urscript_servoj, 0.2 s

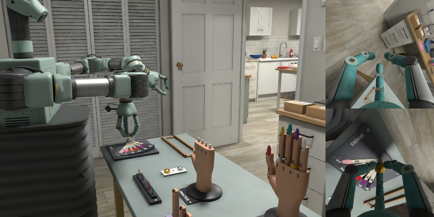R joints 87 -14 -94 85 -125 104 -149, 378 181 822, 0 0 -100, 82 58 0, 20, tips 0 -17 146, 16 9 146, -16 9 146. L joints 99 67 -97 108 -157 83 37, 611 447 971, 71 28 -65, 66 7 75, 26, tips 0 21 146, 18 -11 147, -18 -11 147. Torso joints 274. Base. Camera 295 -1040 1201, 20 96 -21, 98 -21 -3
servoj([1.5255, -0.2394, -1.6456, 1.4839, -2.1768, 1.8094, -2.5962]) # right
rq_move(219) # right
set_thumb([0.000, -0.017, 0.146]) # right
set_index([0.016, 0.009, 0.146]) # right
set_middle([-0.016, 0.009, 0.146]) # right
servoj([1.7311, 1.1614, -1.6862, 1.8927, -2.7342, 1.4560, 0.6500]) # left
rq_move(209) # left
set_thumb([0.000, 0.021, 0.146]) # left
set_index([0.018, -0.011, 0.147]) # left
set_middle([-0.018, -0.011, 0.147]) # left
set_torso([0.274])
set_base([0.000, 0.000, 0.0000])

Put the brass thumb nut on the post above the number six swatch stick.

servoj([1.5142, -0.2388, -1.6550, 1.4833, -2.1832, 1.7988, -2.5910]) # right
rq_move(246) # right
set_thumb([0.000, -0.008, 0.142]) # right
set_index([0.007, 0.001, 0.141]) # right
set_middle([-0.007, 0.002, 0.141]) # right
set_middle([-0.017, -0.011, 0.147]) # left
